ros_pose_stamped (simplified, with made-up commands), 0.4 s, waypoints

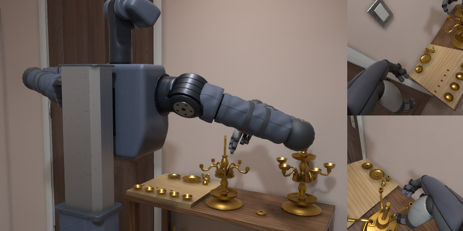R 521 -218 224, -7 33 -94, 95 30 3, 43, tips 15 18 125, 24 76 125, 6 76 125, -10 40 66, -21 39 59. L 460 219 343, 0 0 -100, -86 50 0, 47, tips 15 -16 124, 24 -78 126, 7 -77 125, -10 -40 66, -22 -39 59. Base. Camera -876 -654 529, 89 45 -12, 45 -89 0
right_pose: {position: {x: 0.5208, y: -0.2177, z: 0.2244}, orientation: {x: -0.583, y: -0.795, z: -0.113, w: 0.127}}
right_gripper: {position: 0.0430}
right_thumb: {thumb_x: 0.0148, thumb_y: 0.0177, thumb_z: 0.1247}
right_index: {index_x: 0.0238, index_y: 0.0756, index_z: 0.1254}
right_middle: {middle_x: 0.0062, middle_y: 0.0759, middle_z: 0.1255}
right_ring: {ring_x: -0.0097, ring_y: 0.0405, ring_z: 0.0656}
right_little: {little_x: -0.0215, little_y: 0.0391, little_z: 0.0593}
left_pose: {position: {x: 0.4597, y: 0.2195, z: 0.3434}, orientation: {x: 0.498, y: -0.867, z: -0.002, w: 0.001}}
left_gripper: {position: 0.0470}
left_thumb: {thumb_x: 0.0145, thumb_y: -0.0155, thumb_z: 0.1243}
left_index: {index_x: 0.0243, index_y: -0.0778, index_z: 0.1257}
left_middle: {middle_x: 0.0065, middle_y: -0.0774, middle_z: 0.1252}
left_ring: {ring_x: -0.0096, ring_y: -0.0403, ring_z: 0.0657}
left_little: {little_x: -0.0216, little_y: -0.0393, little_z: 0.0592}
base: {forward: 0.0000, left: 0.0000, turn_left: 0.000}

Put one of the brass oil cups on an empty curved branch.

right_pose: {position: {x: 0.5362, y: -0.1283, z: 0.2103}, orientation: {x: -0.559, y: -0.823, z: -0.066, w: 0.078}}
right_gripper: {position: 0.0490}
right_thumb: {thumb_x: 0.0148, thumb_y: 0.0154, thumb_z: 0.1247}
right_index: {index_x: 0.0238, index_y: 0.0780, index_z: 0.1254}
right_middle: {middle_x: 0.0062, middle_y: 0.0786, middle_z: 0.1255}
right_ring: {ring_x: -0.0097, ring_y: 0.0400, ring_z: 0.0659}
right_little: {little_x: -0.0213, little_y: 0.0388, little_z: 0.0595}
left_pose: {position: {x: 0.4597, y: 0.2201, z: 0.3433}, orientation: {x: 0.498, y: -0.867, z: -0.001, w: 0.001}}
left_middle: {middle_x: 0.0066, middle_y: -0.0774, middle_z: 0.1252}
left_ring: {ring_x: -0.0096, ring_y: -0.0402, ring_z: 0.0651}
left_little: {little_x: -0.0215, little_y: -0.0393, little_z: 0.0592}
base: {forward: 0.0000, left: 0.0000, turn_left: 0.001}
